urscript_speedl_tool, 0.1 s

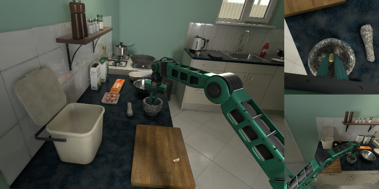R 108 561 919, -4 100 6, -92 -6 39, 17. Camera 1448, 3 47 88, 100 -7 0

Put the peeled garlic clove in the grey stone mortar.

speedl(in_tool([0.003, -0.004, 0.051, 0.00, 0.00, 0.00]), a=5)
rq_move(225)
